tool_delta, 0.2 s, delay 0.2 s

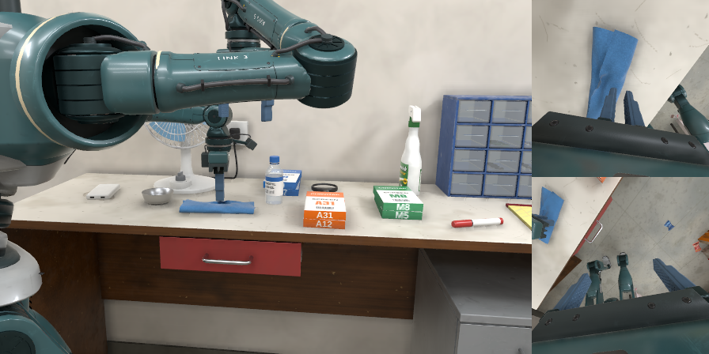R -42 75 906, 0 100 0, 72 0 -69, 110. L -118 311 1172, 1 100 -1, 4 -1 -100, 15. Base. Camera 469, 0 22 98, 100 -1 0

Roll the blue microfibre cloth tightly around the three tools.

R500500500 L503463503500500500513 B500500500
